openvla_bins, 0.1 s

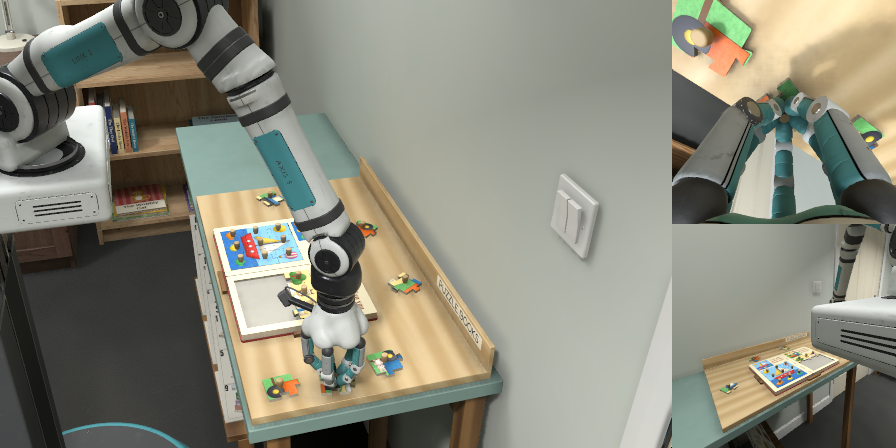R -3 249 1249, -2 85 53, 100 -2 6, 9, tips 0 -11 148, 12 -3 148, 8 11 148, -8 11 148, -12 -4 147. Base. Camera 911, 1 -85 -53

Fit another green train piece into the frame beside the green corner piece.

128 127 128 128 128 128 0 128 132 126 126 129 126 126 125 126 130 124 126 130 129 126 128 128 128
